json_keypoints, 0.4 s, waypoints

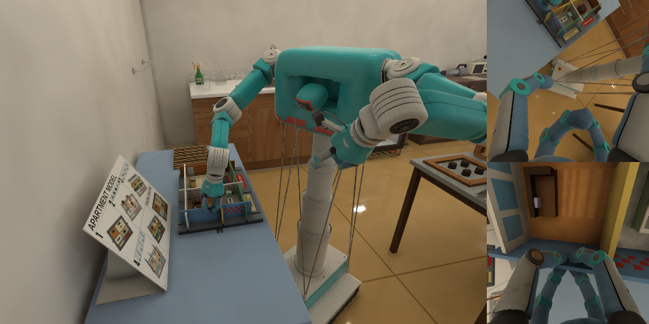R 545 -111 75, 19 -11 -98, -28 95 -16, 7, tips 0 -11 121, 10 0 122, 0 10 121, -9 0 122. L 462 302 396, -22 -61 -76, -25 -72 65, 72, tips 0 102 102, 33 0 123, 0 17 79, -33 0 123. Base. Camera 965 589 681, -57 -68 -46, -76 66 -2
{"right": {"points": [523.2, -97.7, 191.8, 549.3, -124.0, 76.9, 541.7, -98.3, 72.5], "thumb": [0.0, -10.5, 121.1], "index": [10.1, 0.0, 121.7], "middle": [0.0, 10.1, 121.2], "ring": [-9.3, 0.0, 121.9]}, "left": {"points": [489.4, 375.0, 486.8, 451.0, 268.9, 425.3, 473.7, 334.9, 365.7], "thumb": [0.0, 102.4, 102.0], "index": [33.4, 0.0, 123.0], "middle": [0.0, 17.3, 79.2], "ring": [-33.2, 0.0, 123.3]}, "base": [0.0, 0.0, 0.000]}

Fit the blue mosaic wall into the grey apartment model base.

{"right": {"points": [523.0, -97.4, 187.3, 547.9, -121.6, 72.0, 542.2, -101.8, 68.5], "thumb": [0.0, -0.6, 115.1], "index": [-5.8, -2.0, 111.8], "middle": [2.0, -2.1, 114.4], "ring": [6.7, -2.0, 111.9]}, "left": {"points": [488.6, 374.7, 487.3, 450.3, 269.0, 425.2, 473.6, 335.1, 366.1], "thumb": [0.0, 102.3, 102.1], "index": [33.3, 0.0, 123.0], "middle": [0.0, 17.1, 79.3], "ring": [-33.3, 0.0, 123.4]}, "base": [0.3, 0.0, -0.001]}
